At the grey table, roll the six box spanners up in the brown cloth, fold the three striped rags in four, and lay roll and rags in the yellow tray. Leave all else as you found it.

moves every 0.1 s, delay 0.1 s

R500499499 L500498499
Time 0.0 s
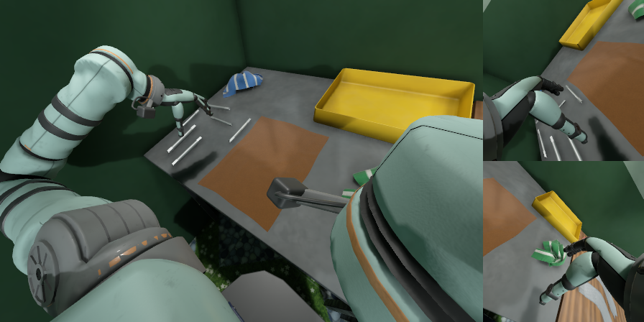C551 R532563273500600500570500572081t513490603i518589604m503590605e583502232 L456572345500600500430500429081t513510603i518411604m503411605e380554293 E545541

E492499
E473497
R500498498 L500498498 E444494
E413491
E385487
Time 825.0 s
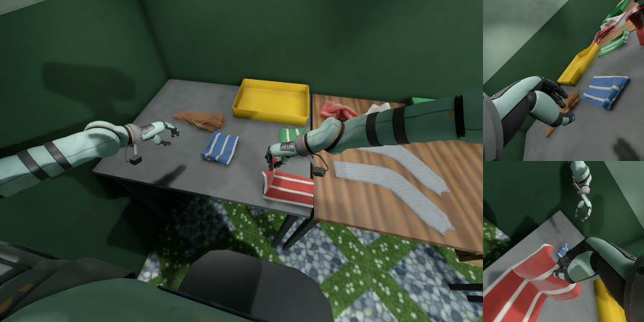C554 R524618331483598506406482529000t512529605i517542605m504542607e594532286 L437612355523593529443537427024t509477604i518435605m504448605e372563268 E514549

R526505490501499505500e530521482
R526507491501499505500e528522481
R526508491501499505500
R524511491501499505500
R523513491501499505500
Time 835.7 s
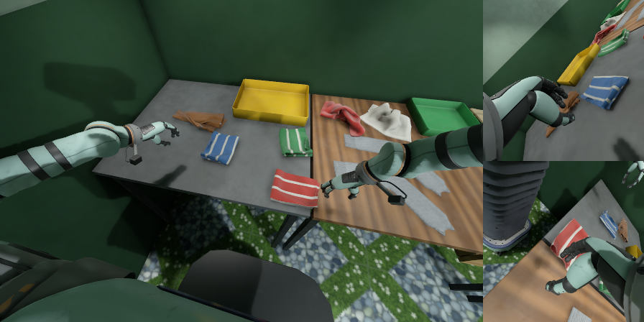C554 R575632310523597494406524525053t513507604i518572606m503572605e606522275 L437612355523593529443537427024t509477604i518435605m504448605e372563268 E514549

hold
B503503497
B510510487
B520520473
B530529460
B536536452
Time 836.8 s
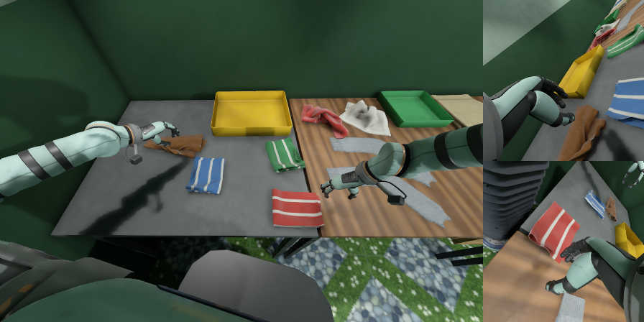C555 R575632309523597493407524528053t513507604i518572606m503572605e605522274 L438613359524593528441537428024t509477604i518435605m504448605e371563275 E514549

B509509488
hold
hold
hold
hold
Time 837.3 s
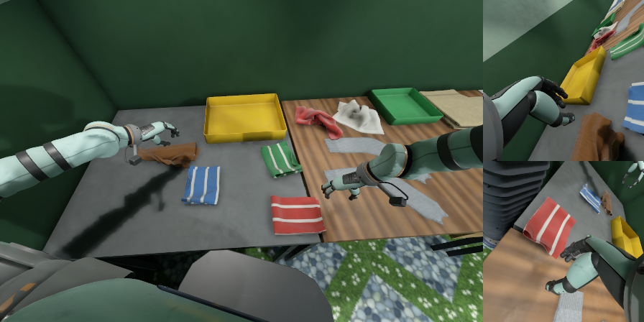C555 R576634307523597494406524526053t513507604i518572606m503572605e607524273 L438614352523593530443537427024t509477604i518435605m504448605e373566265 E514549

hold
hold
hold
hold
hold
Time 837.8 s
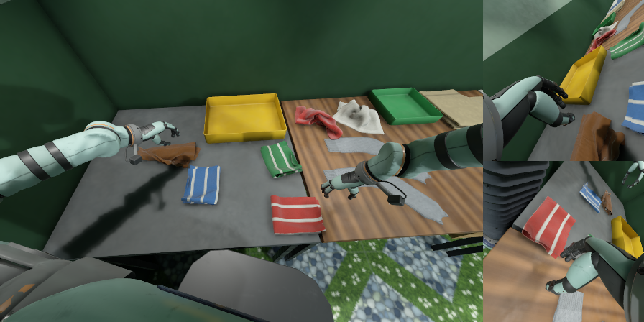C554 R571632305523597493406524526053t513507604i518572606m503572605e602522270 L433612351523593529443537427024t509477604i518435605m504448605e368563263 E514549

L499500500499498500500t503503500i500506500m500493500
L497503502498496501500t503509500i500501500m500487500
L493506504496493502500t503514500i500494500m500484500
L490508505495489502500t501517500i500486500m500482500
L489510506494486502500t501519500i500483500m500482500
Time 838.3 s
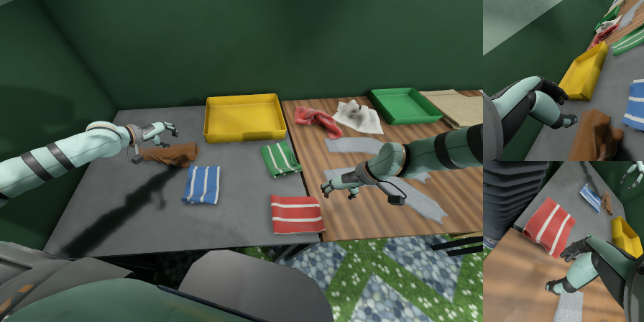C554 R571632305523597494406524526053t513507604i518572606m503572605e602522271 L430615353519594527449533421041t512487604i518433605m504434605e369568264 E514549

L488511507494486502500t501518500i500482500m500481500
L488512508494486503500t500515499i500486499m500485500
L487512508493485503500
L487512507493485503500t500504499
L487512507493486503500
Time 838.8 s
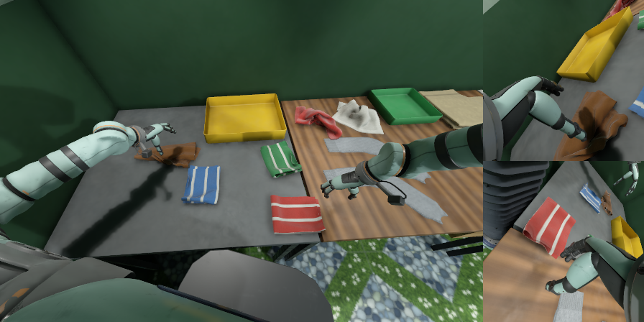C554 R571632305523597494406524526053t513507604i518572606m503572605e602522271 L423622358509598518472520406081t513509604i518411604m503411605e373577267 E514549

L488512507493486502500
L488512508493485503500
L488511507494486503500
L490509506495489502500
L493506504496492502500
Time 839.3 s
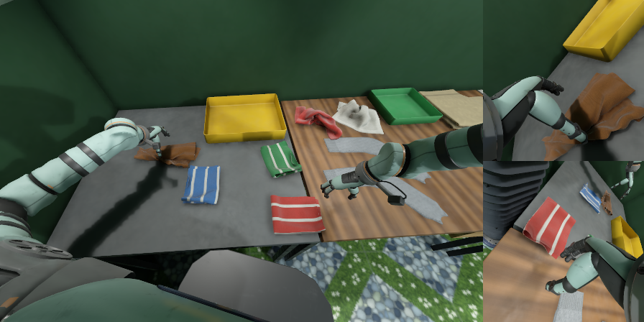C554 R571632305523597494406524526053t513507604i518572606m503572605e602522271 L416629361502600507496507400081t513511603i518412605m503410605e376581271 E514549

L495503502497494501500
hold
L500499499
hold
hold
hold
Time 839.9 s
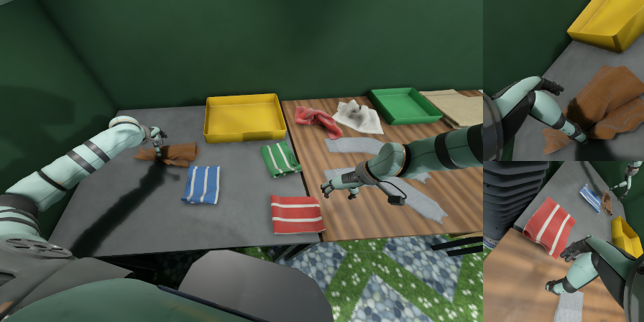C554 R571632305523597494406524526053t513507604i518572606m503572605e602522271 L414632363500600502505502400081t513511603i518412605m503410605e378583273 E514549

hold
hold
L500498499
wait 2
L501499498502500501500
L503501496504500501500
L504503494506500500500
L505504492509500500500
L507507490511500501500
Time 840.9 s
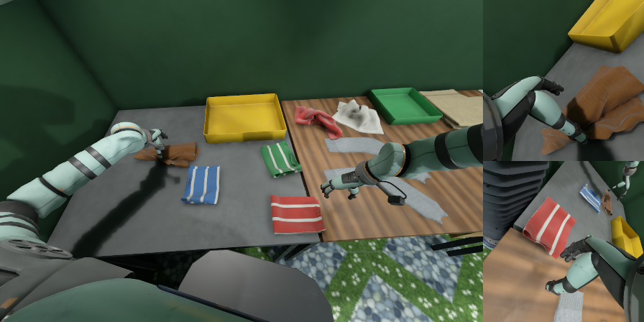C554 R571632305523597494406524526053t513507604i518572606m503572605e602522271 L415634361499600510504510401081t513511603i518412605m503410605e378585271 E514549

L508508489511500501500
L507508489511500500500
L506509491510500500500
L505510494508500501500
L504510497505500500500
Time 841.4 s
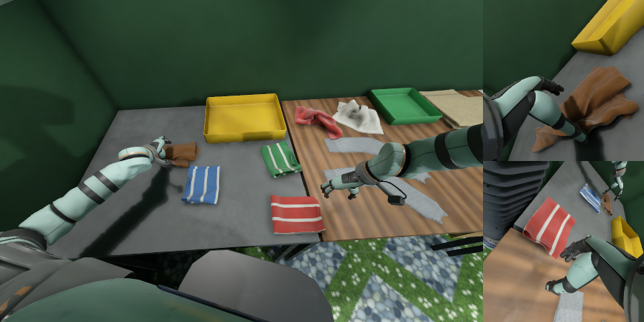C554 R571632305523597494406524526053t513507604i518572606m503572605e602522271 L418639357498595530504530405081t513511603i518412605m503410605e381596258 E514549

L502510500502500500500
L501507504501500500500
L500503507
L500500508
L499499509
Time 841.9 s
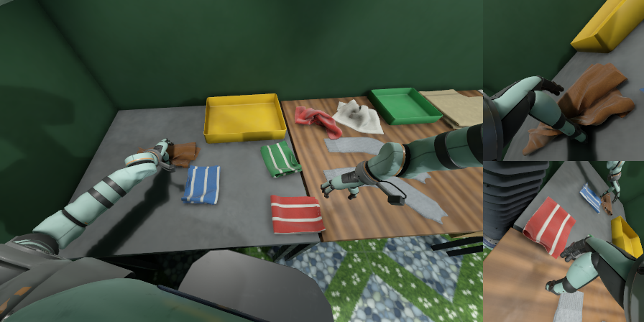C554 R571632305523597494406524526053t513507604i518572606m503572605e602522271 L419643360498595532504532405081t513511603i518412605m503410605e384599259 E514549

L499499509
L500499508498500500500
L500499507496500500500
L500500506494500500500
L500501504492500500500
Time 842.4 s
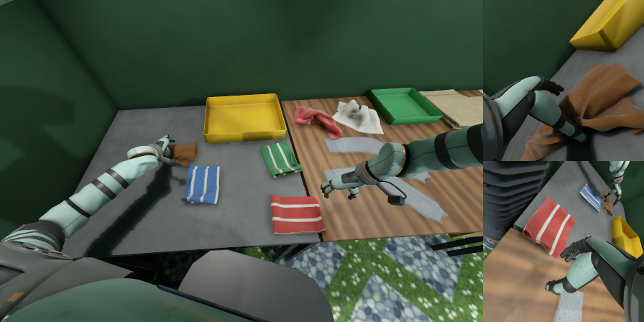C554 R571632305523597494406524526053t513507604i518572606m503572605e602522271 L418644365498596527504527404081t513511603i518412605m503410605e385597266 E514549

L500502503489500499500
L500502503488500499500
L501502502489500500500
L500502502491500500500
L500501501493500500500
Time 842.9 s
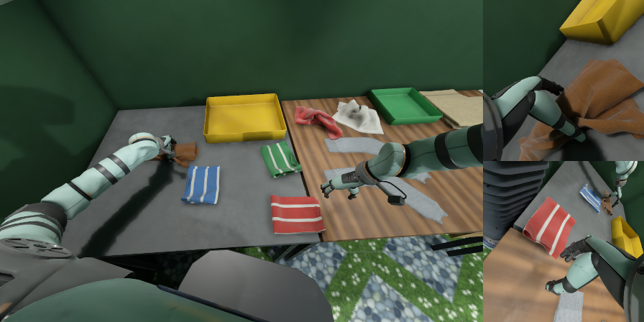C554 R571632305523597494406524526053t513507604i518572606m503572605e602522271 L418647366499600508505508400081t513511603i518412605m503410605e385593273 E514549

L500499500496500500500
L500499499498500500500
hold
hold
Lt500497501i500503501m500503500
L501498498t500495501i500505501m500505500
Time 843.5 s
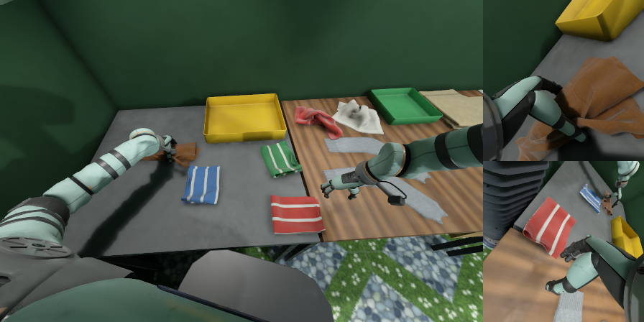C554 R571632305523597494406524526053t513507604i518572606m503572605e602522271 L418647366499600502505502400081t513511603i518412605m503410605e386592276 E514549

L501498497
Lt500495501i500503500m500505500
L500499497t500494500i500500499m500505500
L500499497t500494500i500499499m500505500
L500499497i500499499m500505500
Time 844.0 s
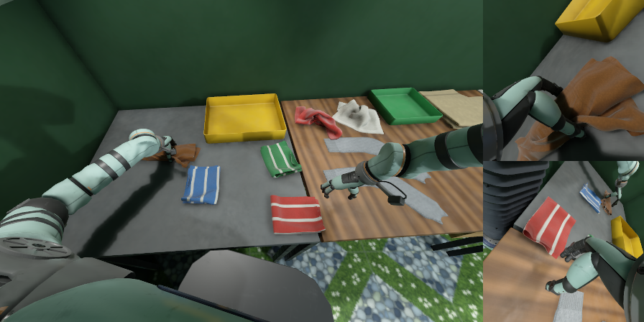C554 R571632305523597494406524526053t513507604i518572606m503572605e602522271 L418647365499600503505503400072t513503604i518419607m504419605e385592276 E514549

L500499497t500494500i500499499m500505500
Lt500493500i500494498m500505500
L500498497t500497500m500505500
Lm500501500
L501499498t500490501i500501500m500503500
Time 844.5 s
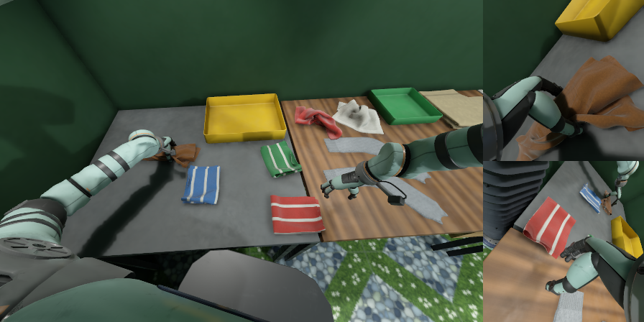C554 R571632305523597494406524526053t513507604i518572606m503572605e602522271 L418647364499600502505503400069t513500604i518416606m504420605e385592275 E514549

L501498497t500482500i500507502m500506500
Lt501475499i500511502m500509500
L500499498i500510501
L500500497t501483497i500511499m500510499
Lt501483497i499512499m500512499
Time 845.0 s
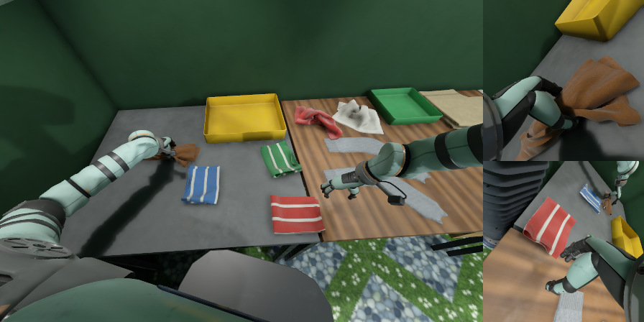C554 R571632305523597494406524526053t513507604i518572606m503572605e602522271 L418647364499600503504503400050t513486604i518423607m503423605e385592274 E514549

L500499497i499512499m500512499
Lt501483497m500513499
L500499497i500513500
Lt501482496
Lm500513499
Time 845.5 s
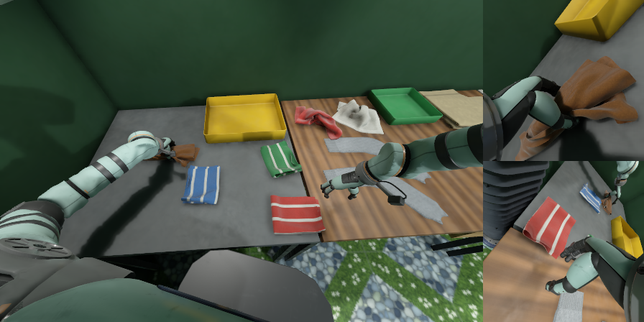C554 R571632305523597494406524526053t513507604i518572606m503572605e602522271 L418647363499600502505502400049t513486604i517424606m503424605e384591274 E514549

hold
L501499499
hold
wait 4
L500499498501500500500
L500498498503500500500
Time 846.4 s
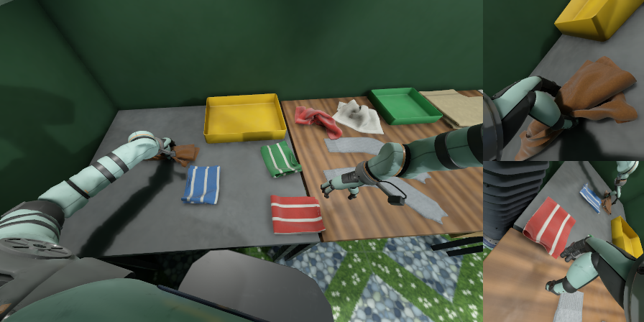C554 R571632305523597494406524526053t513507604i518572606m503572605e602522271 L419647363499600502504502400048t513486604i518424606m503425606e384591274 E514549

L501498498505500500500
L501497498506500500500t501482496i500512499m501512498
L500496499506500500500t501486497i500510499m501511498
L501497498507500500500t500487497i500511498m500512498
L501496498508500501500
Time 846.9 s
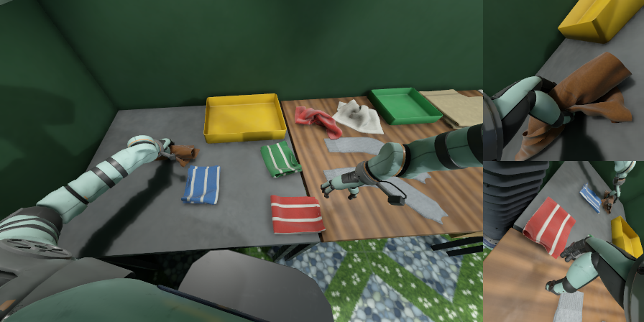C554 R571632305523597494406524526053t513507604i518572606m503572605e602521271 L419647363499600510504510401028t514474602i518434606m504434605e384593271 E514549

L500496498507500501500t500485496i500510498m500511498
L501496497507500500500t501484495i500510498m501511498
L501496497507500500500t501483495i500510498
L500497498507500500500
L501497498507500500500t501482494i499510498m500511497e502506492
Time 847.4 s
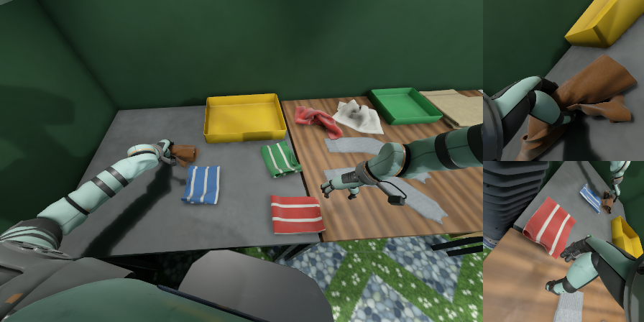C554 R571632305523597494406524526053t513507604i518572606m503572605e602522271 L419646362499597523504523403027t514476604i518436605m504437606e384597265 E514549

L501498497507499501500
L500498498507499501500t501483494
L500498498507500500500i500510498
L501497497507500500500
L500498497507500501500t500485495i500508498m500509498
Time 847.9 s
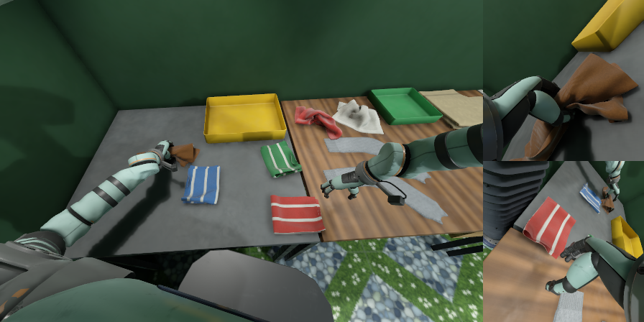C554 R571632305523597494406524526053t513507604i518572606m503572605e602522271 L419645362498593538504538407017t514470602i517440605m503441605e386602258 E514549

L500498498506500501500i500508498
L501497498504500500500
L501497498503500500500t500487495i500508498m501508498
L500498499t500487495
Li500508498
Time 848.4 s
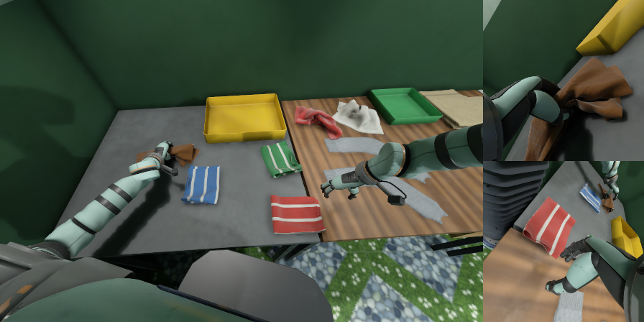C554 R571632305523597494406524526053t513507604i518572606m503572605e602522271 L419644362497589545504545411014t514468602i517442604m503443605e388605255 E514549

Lt500486495m500508497
Li500508498
hold
Lm501508497
Li500509498
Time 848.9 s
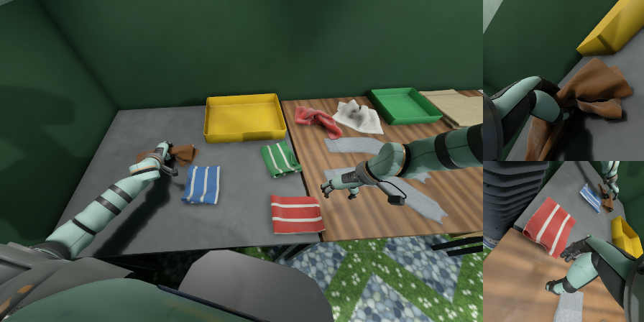C554 R571632305523597494406524526053t513507604i518572606m503572605e602522271 L419644362497589545504545411013t514469603i517442604m503443605e388605255 E514549

hold
hold
hold
Lm500509497
Lt501485494
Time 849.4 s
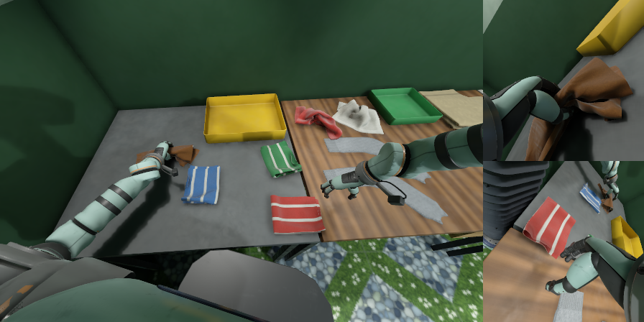C554 R571632305523597494406524526053t513507604i518572606m503572605e602522271 L419644362497589545504545411013t514469603i518442604m504443605e388605255 E514549

L501496499
L501495499
L500493499
L500492499
L501491499
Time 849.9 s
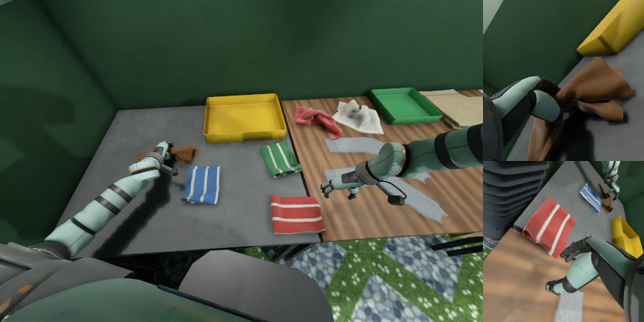C554 R571632305523597494406524526053t513507604i518572606m503572605e602522271 L419643362497589545504545411013t515469603i518442604m503444605e388604255 E514549

L501489500t498502501i500499501m500501500
L500489500t499495499i500504500m500503499
L500488500t500486495i500509498m500506498
L500489500t501482493i500511497m500508497
L500489500t501483493i500510497
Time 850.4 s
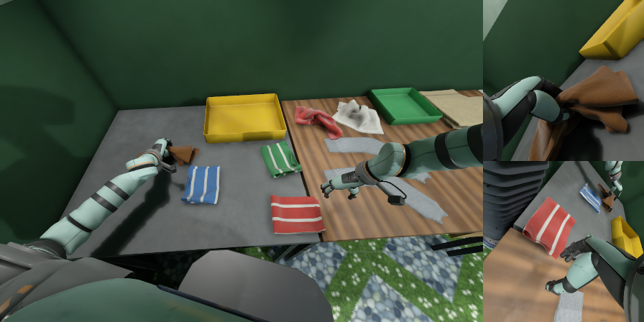C554 R571632305523597494406524526053t513507604i518572606m503572605e602522271 L419639362497589545504545411008t514467603i518446604m503447605e386602256 E514549

L501489499e495494505
L501490499
L500491499
L500492499m501506498
hold
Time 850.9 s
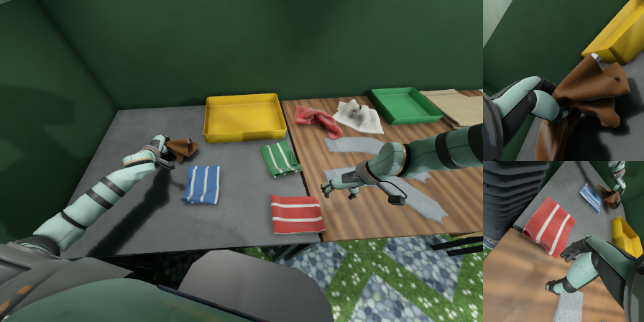C554 R571632305523597494406524526053t513507604i518572606m503572605e602521271 L419635363497589545504545411004t514464602i518448604m503448604e384600257 E514549

hold
Lm500506498
Li499508498
hold
Lt501487495
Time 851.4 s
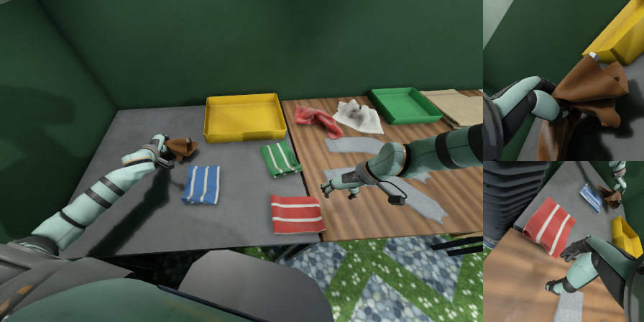C554 R571632305523597494406524526053t513507604i518572606m503572605e602521271 L419634363497589545504545411004t514464602i518448604m504448605e384600257 E514549

hold
Lm500506497
Lt501486494i500508497
hold
hold
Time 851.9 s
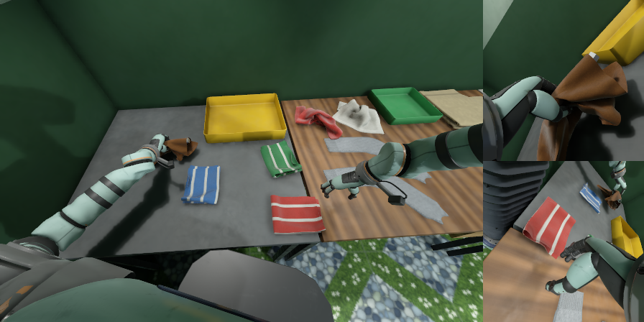C554 R571632305523597494406524526053t513507604i518572606m503572605e602521271 L419634363497589545504545411003t514464602i517448604m504448605e384600257 E514549

L501497499500500501500
L501496499500500502500
L501496499500500504500
L501495498500500505500
L501495498500500505500
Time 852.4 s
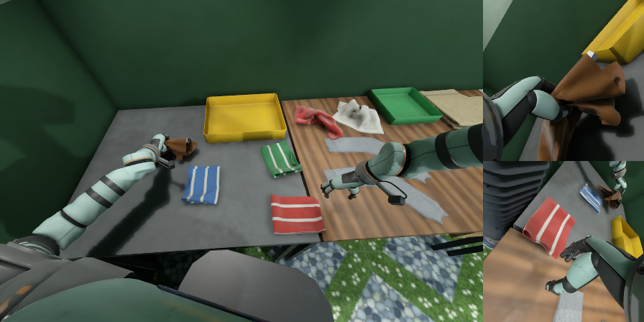C554 R571632305523597494406524526053t513507604i518572606m503572605e602521271 L419634363495589545503545411003t514464602i517449604m504449605e384600258 E514549

L501495499500500506500
L502496499500500506500
L502495499500500506500
L501494499500500506500
L501494498500500506500
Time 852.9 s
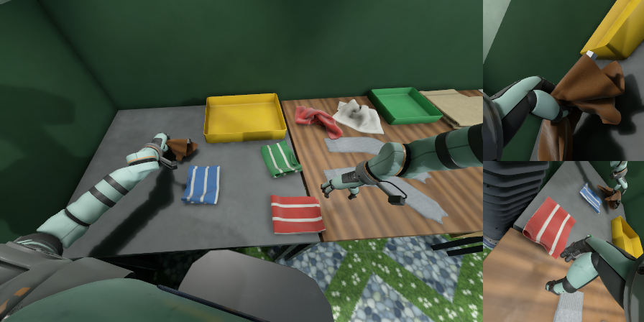C554 R571632305523597494406524526053t513507604i518572606m503572605e602521271 L419633363485588545498545411003t515464602i517449604m504449605e385600259 E514549

L501494498499500505500
L501493499499500505500
L501493499500500505500
L502494498500500505500
L502494498500500504500
